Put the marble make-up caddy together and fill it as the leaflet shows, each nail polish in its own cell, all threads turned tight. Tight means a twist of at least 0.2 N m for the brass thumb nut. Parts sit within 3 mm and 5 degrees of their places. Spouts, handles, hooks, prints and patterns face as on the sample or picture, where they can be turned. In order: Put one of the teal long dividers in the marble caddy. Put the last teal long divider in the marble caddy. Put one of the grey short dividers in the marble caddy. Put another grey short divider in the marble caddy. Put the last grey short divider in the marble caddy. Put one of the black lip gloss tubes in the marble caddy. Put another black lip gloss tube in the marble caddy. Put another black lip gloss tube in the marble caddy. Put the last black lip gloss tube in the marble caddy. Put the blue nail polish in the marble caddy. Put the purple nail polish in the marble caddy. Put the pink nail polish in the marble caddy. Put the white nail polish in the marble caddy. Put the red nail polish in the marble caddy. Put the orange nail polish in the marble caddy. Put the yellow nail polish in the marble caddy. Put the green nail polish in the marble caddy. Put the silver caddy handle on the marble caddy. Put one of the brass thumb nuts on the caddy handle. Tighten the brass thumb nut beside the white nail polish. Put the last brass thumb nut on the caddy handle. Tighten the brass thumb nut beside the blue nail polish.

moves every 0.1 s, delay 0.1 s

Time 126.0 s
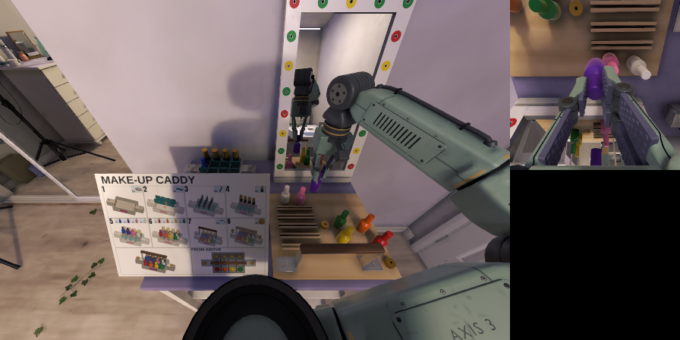C544 R548593346500600500400500500016e584548265

R447499523e483491541
R449499522e481492540
R448499523e478492541
R449499522e476493540
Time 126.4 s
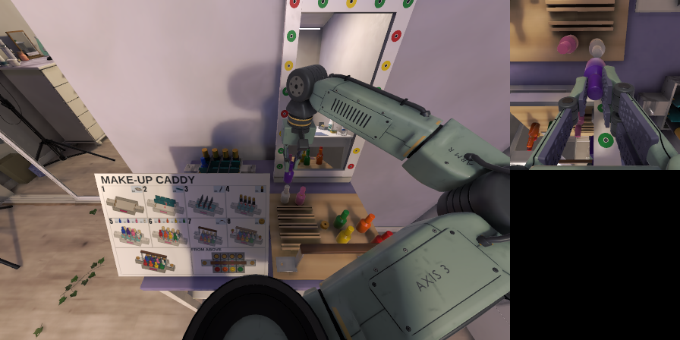C544 R527592355500600500400500500016e577544282

R449499522e473494539
R449499523e471495538
R448499523e468498539
R448499523e468510542
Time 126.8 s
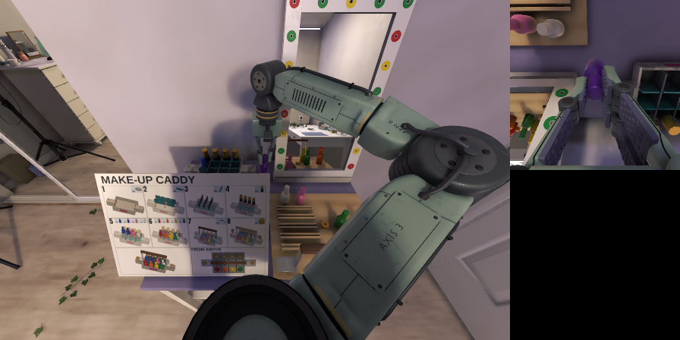C544 R506592364500600499400500500016e566542299

R449499522
R449500522
R448499523
R448499523
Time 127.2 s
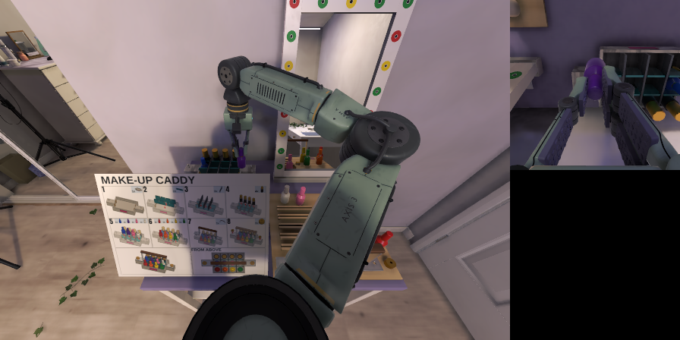C544 R485591373500600499400500500016e551545315

R448499523e452499526
R454504520e457501521
R461511517e464506517
R474517512e477509512
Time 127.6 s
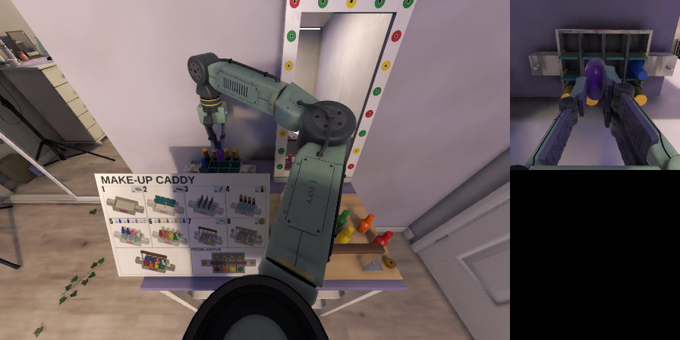C544 R464592382500600499400500500016e532545326

R486518507e490509507
R496513502e500506502
hold
R501501500
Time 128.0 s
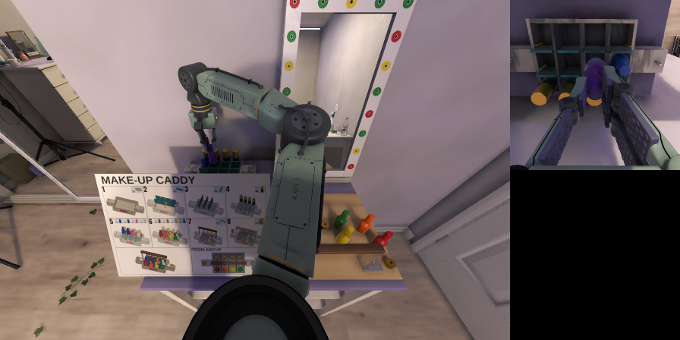C544 R456598385500600500400500500016e526549329

hold
hold
R500505500500499499500
R500512500
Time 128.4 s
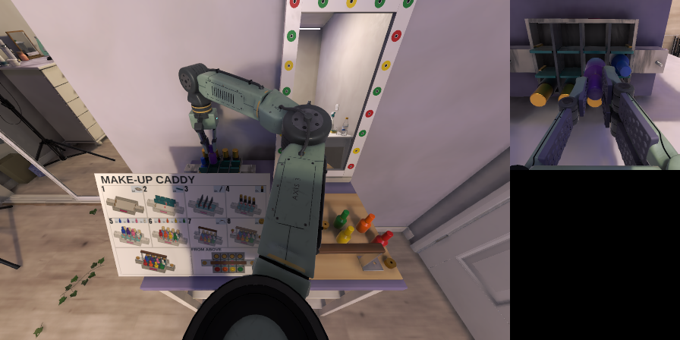C544 R456598386500600500400500500016e526548329

R500521500500500499500
R501527500
R500528500e504511502
R500524500e503509502
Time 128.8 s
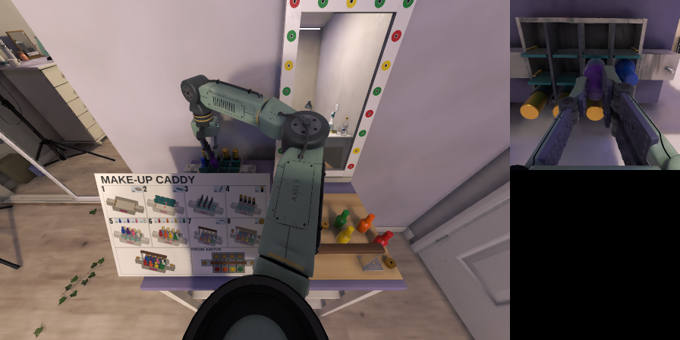C544 R456607385501600500400501500016e527552330

R500517500e502506501
R500511500
hold
hold
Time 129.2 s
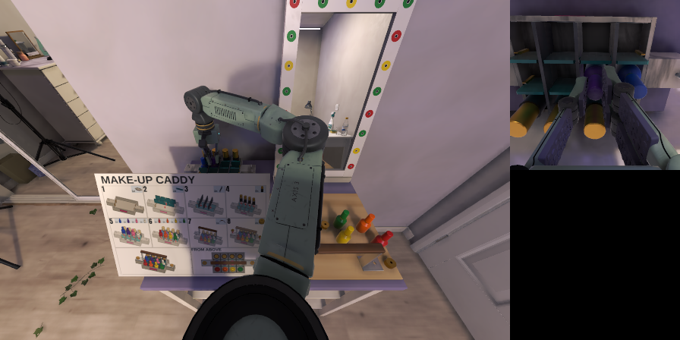C544 R456614386501600500400501500016e528555331

hold
R500500500500500500510
hold
hold
hold
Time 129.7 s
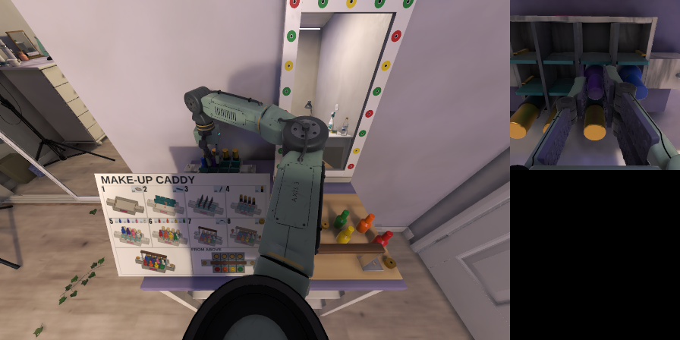C544 R456614386501600500400501500022e528555331

R500497500
R500491500
R501479499
R503466497
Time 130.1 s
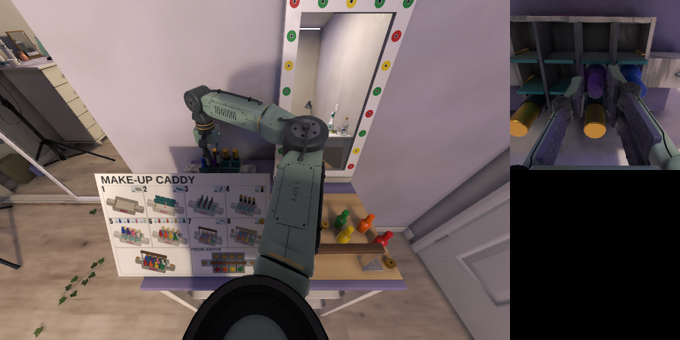C544 R456613386501600500400501500026e528555331

R514463493e510480490
R530471486e526482484
R545484481e541488478
R551496478e548496475
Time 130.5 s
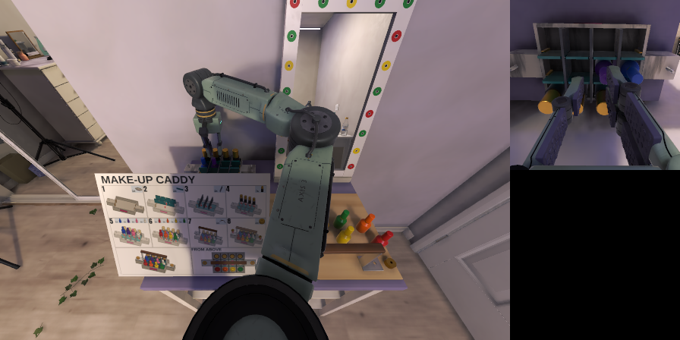C544 R462600383501600500400501500026e532548327

R553504477e549500472
R553506476e548503469
R552506476e544504467
R553506476499500500500e542505465
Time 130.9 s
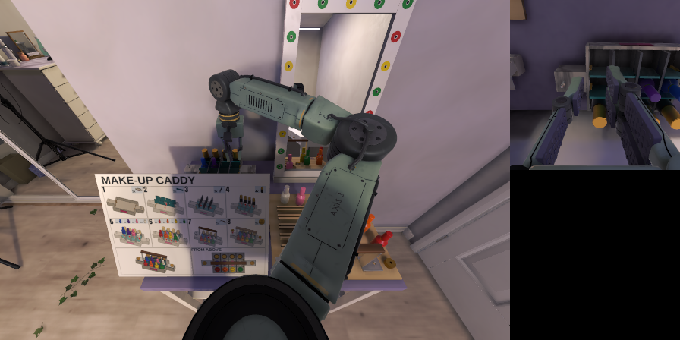C544 R483600374501600501400501500026e552548316

R553506477e539505463
R553506477e537507461
R553507476e534507459
R553506477e531507458
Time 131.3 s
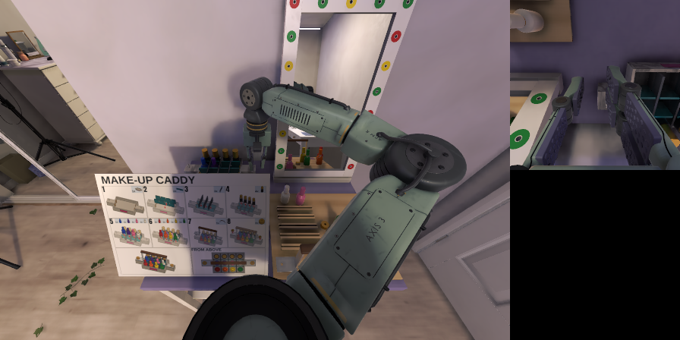C544 R504602364501600501400501500026e568550301

R552505477e528508457
R552505477499500500500e525509456
R550505477e521509457
R546505479e517507460
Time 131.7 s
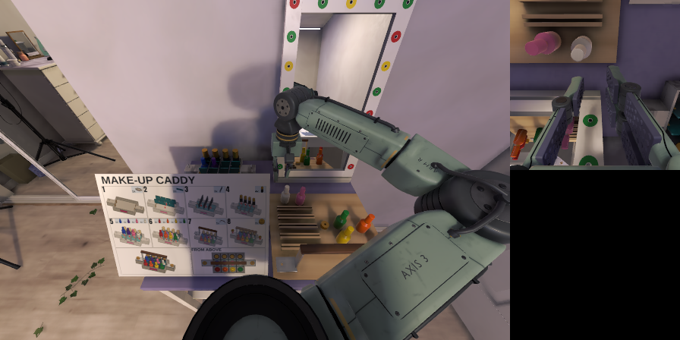C544 R526604355500600500400500500026e580553283

R536504484500500500500
R527503489
R514502494
hold
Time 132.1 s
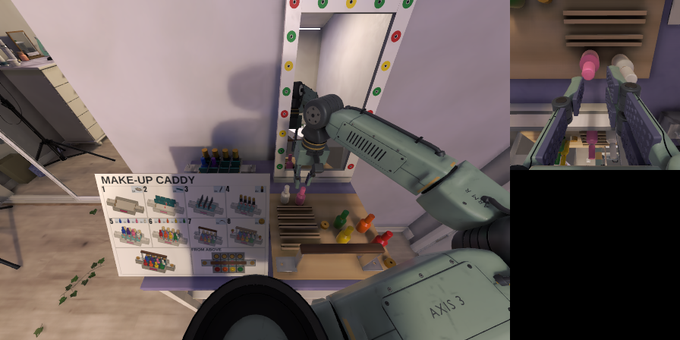C544 R541606348500600501400500500026e586556270

hold
hold
R500504500
R500509500
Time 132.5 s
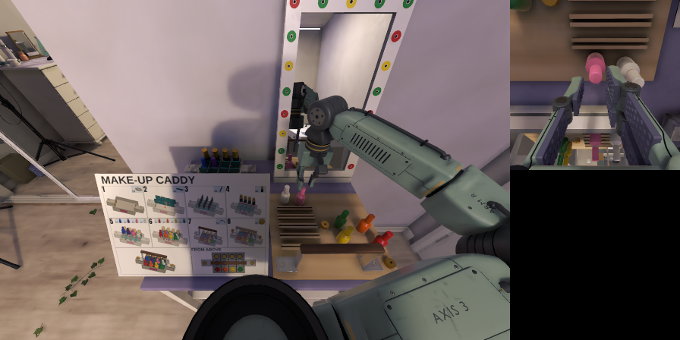C544 R543606347500600500400500500026e586557269

R500517500
R500520501
R500519501e502507499
R500513500
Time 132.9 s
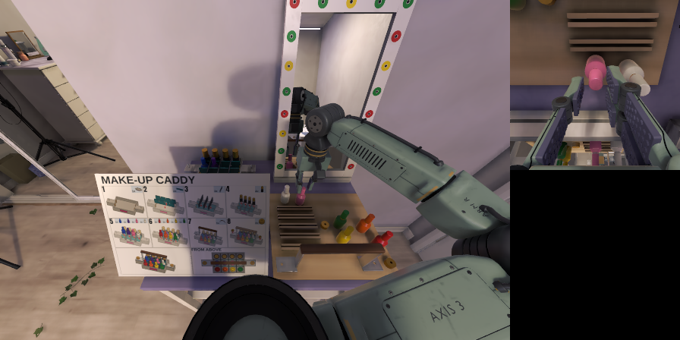C544 R543612347500600500400500500026e587560269

R500507500
hold
hold
hold
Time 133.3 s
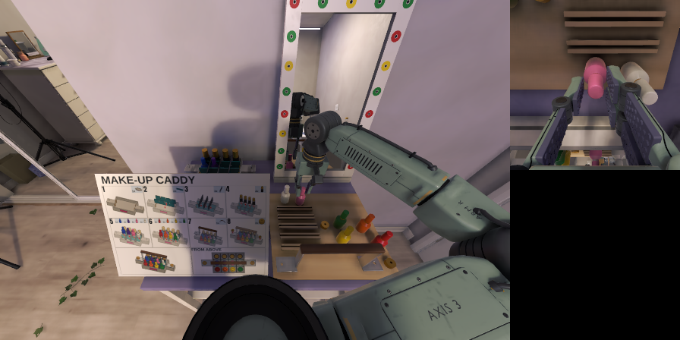C544 R543616348500600500400500500026e587561269

R500499500500500500485
hold
R500500500
hold
hold
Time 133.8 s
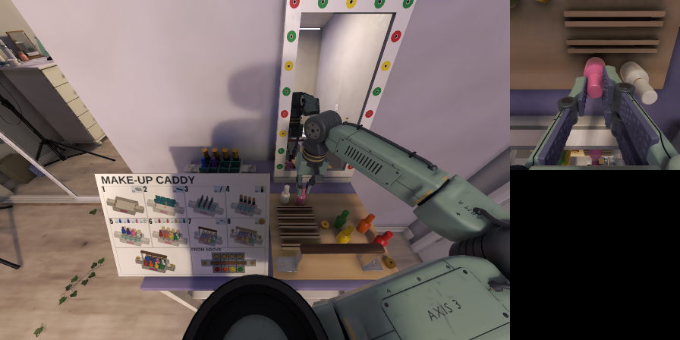C544 R543615348500600500400500500016e587561269

hold
R500497500
R500491500
R500479500
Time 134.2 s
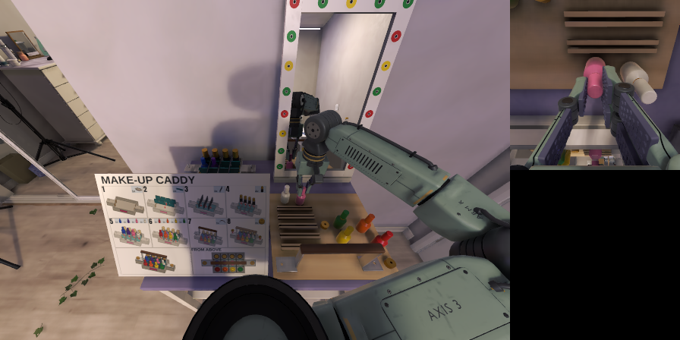C544 R543615348500600500400500500016e587561269

R499465500
R493455504e492476507
R483453509e488472515
R471459515e484473526
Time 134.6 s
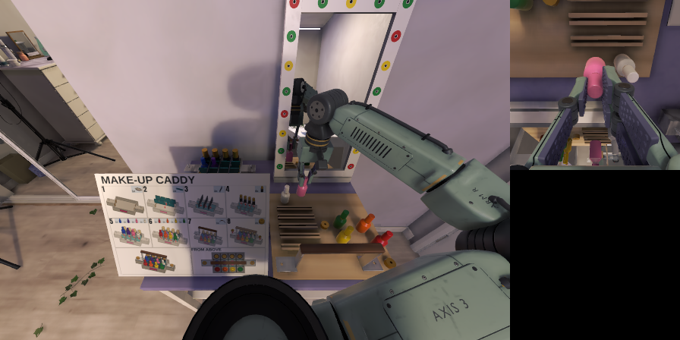C544 R541600348500600500400500500016e585555270

R461471520e481479535
R453484524e478485541
R450495526e476490542
R448500527e473493543
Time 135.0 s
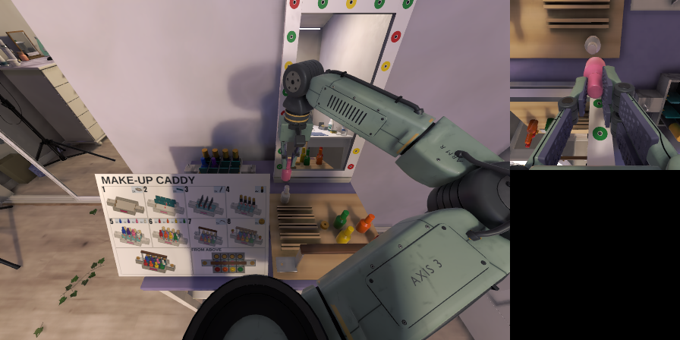C544 R525590357500600500400500500016e578546283

R448501526e471494542
R449501526e469496540
R449501527e466497540
R450502526e464498537
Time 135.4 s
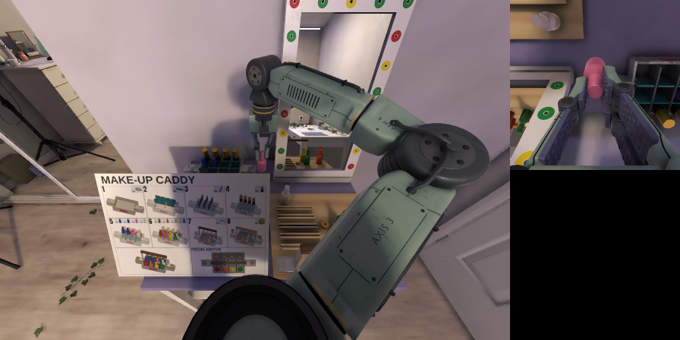C544 R504590367501600500400501500016e566543300

R449502526e461499536
R448502527e458501535
R449501526e457501532
R453505524e459504528
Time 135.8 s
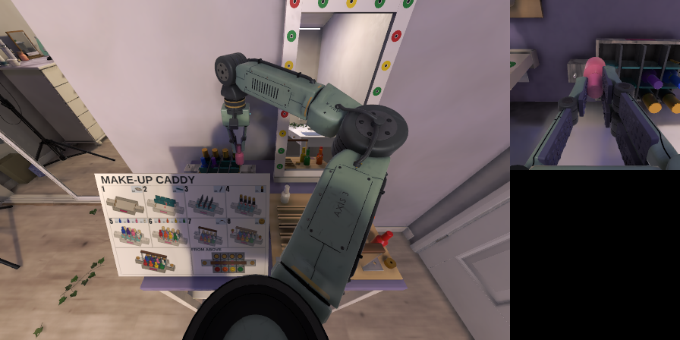C544 R482590378500600499400500500016e549543315

R460514521e465508523
R472520515
R486519508
R497513503
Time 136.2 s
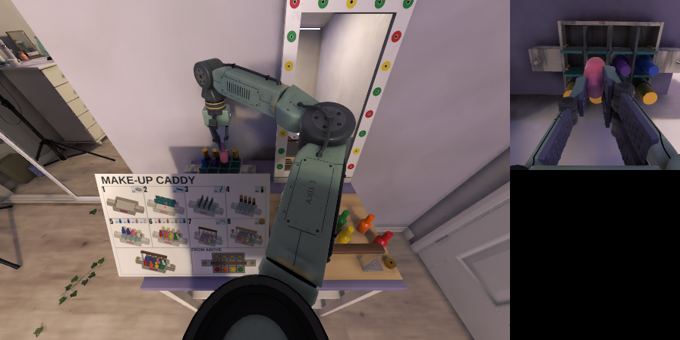C544 R468596385501600500400501500016e535545325

hold
R501502500
hold
hold
R500505501
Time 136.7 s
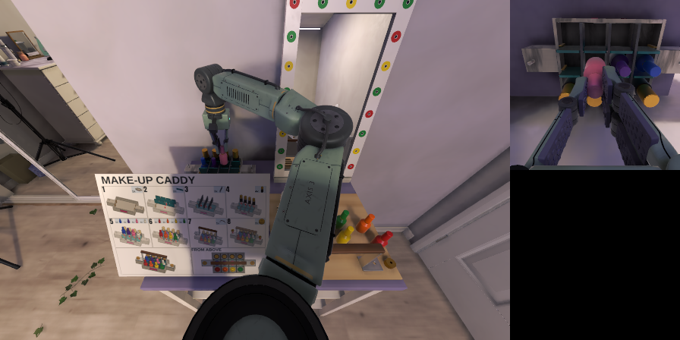C544 R467599386500600500400500500016e535547326

R500512501499500499500
R500521501
R500527500e502511503
R500528500e503510502
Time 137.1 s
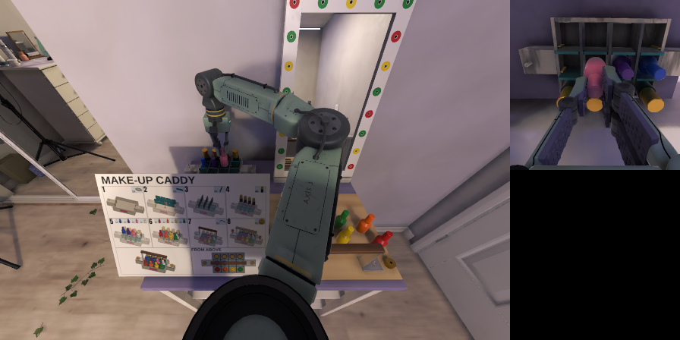C544 R467603386501600499400501500016e534550327

R500524500e503508501
R500517500
R500511500
R500505500
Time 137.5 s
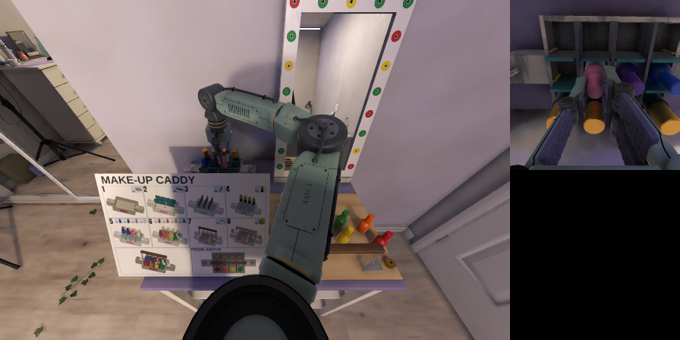C544 R467613386501600499400501500016e535553327

hold
hold
R500501500500500500510
hold
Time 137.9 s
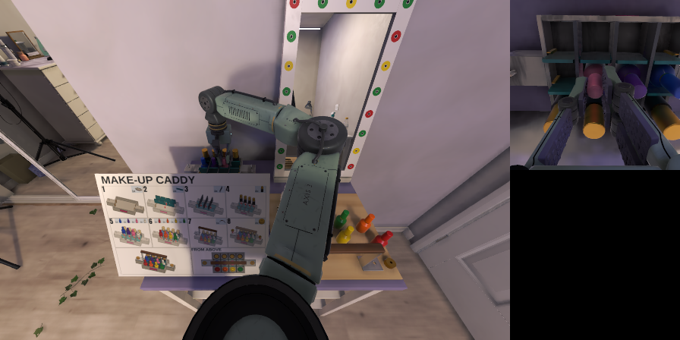C544 R467614386501600500400501500016e535554327

hold
hold
hold
hold
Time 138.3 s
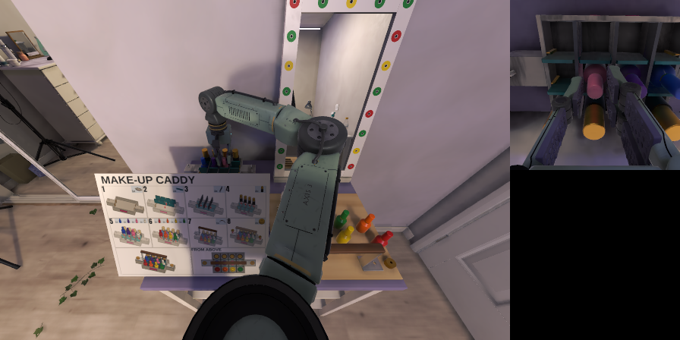C544 R467614386501600500400501500026e536554327

R500496500
R500490500
R501479499
R503466498
R514463491e509480489
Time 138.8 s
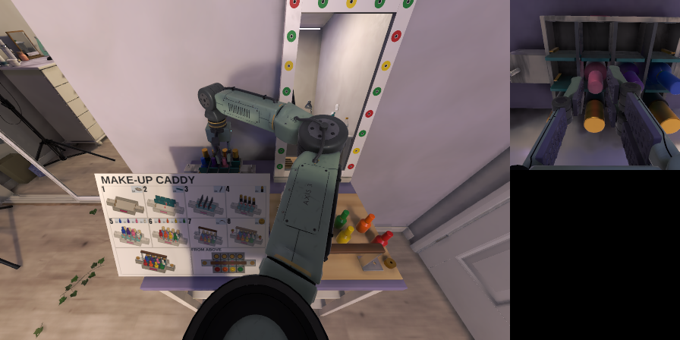C544 R467610386501600500400501500026e535552327

R529472482e526482480
R543486475e540489473
R547499472e545497470
R549506471e546501467
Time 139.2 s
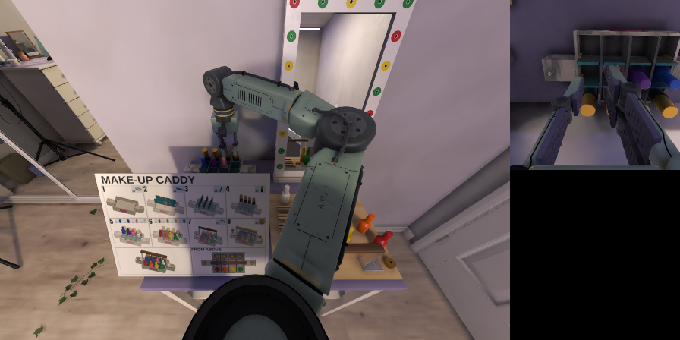C544 R478599380501600500400501500026e545546320

R549508470e544504465
R550508470e542505462
R550508470e539505459
R550508469499500501500e537506456
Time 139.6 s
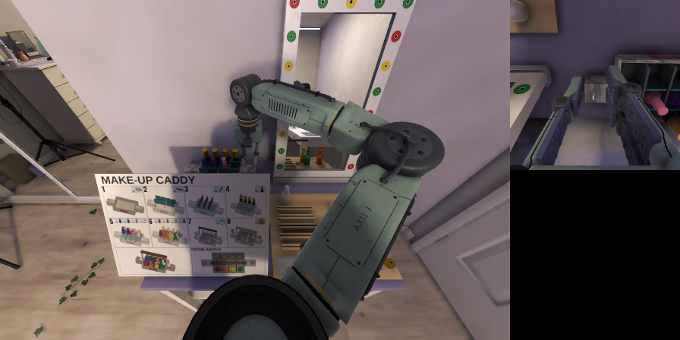C544 R497601368501600501400501500026e563547306

R550508469e534507454
R547508471e529507456
R544507474
R535506479
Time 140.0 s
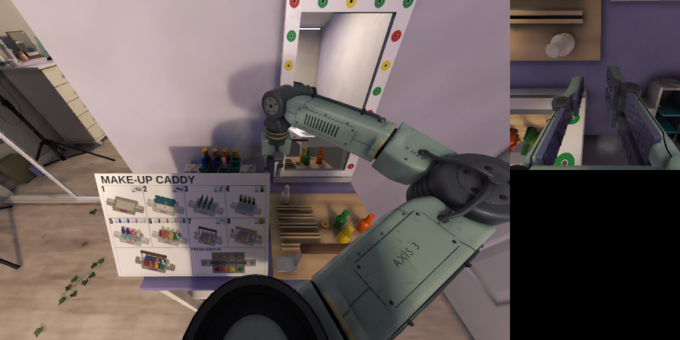C544 R518604356500600500400500500026e577549287

R525504485
R513502492
hold
hold
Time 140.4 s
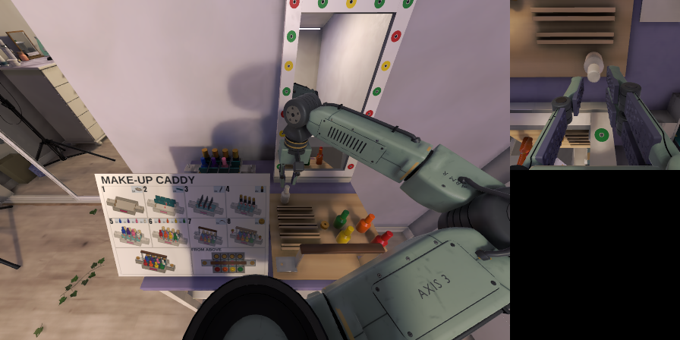C544 R529606349500600500400500500026e582552277

hold
R500505500
R500510500
R500517500
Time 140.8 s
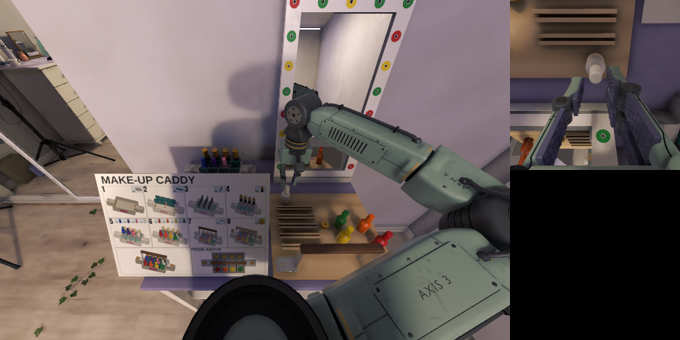C544 R529606349500600500400500500026e583552277

R500520500e502506500
R500519501501500500500
R500513500
R500507500
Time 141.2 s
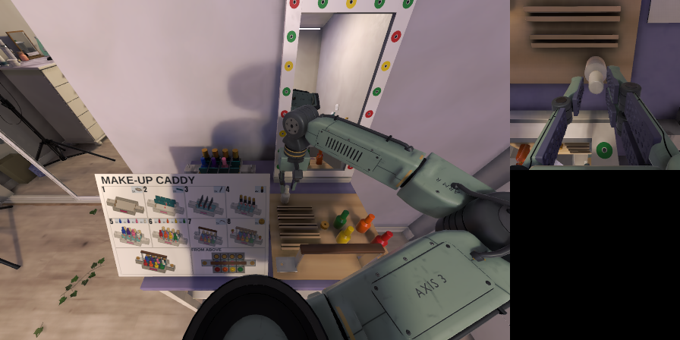C544 R529614349500600500400500500026e583555277

hold
hold
hold
R500500500500500500485
hold
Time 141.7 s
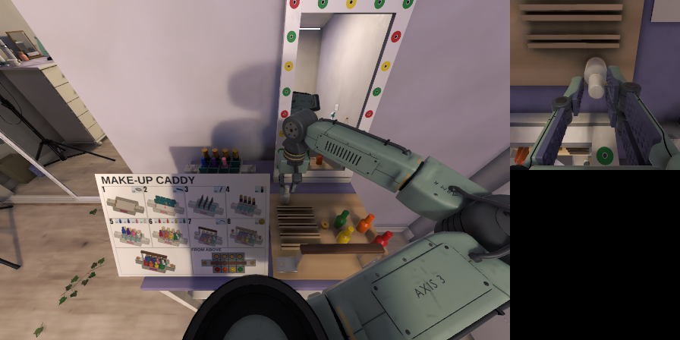C544 R529615349500600500400500500026e584556277

hold
hold
hold
hold
